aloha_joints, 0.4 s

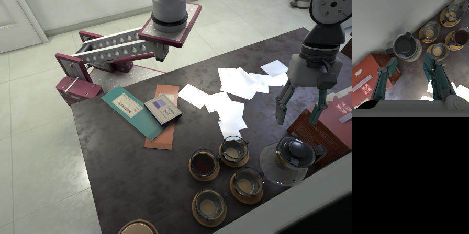R joints 61 45 36 74 137 -52 68, 830 -483 201, 18 -32 -93, -98 -15 -14, 64. Torso joints 324. Camera 640 -848 608, -18 54 -82, 95 33 0
[1.068, 0.794, 0.635, 1.295, 2.382, -0.916, 1.183, 0.53, 0.324]

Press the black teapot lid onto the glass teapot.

[1.092, 0.516, 0.523, 1.751, 2.208, -0.482, 1.507, 0.87, 0.324]
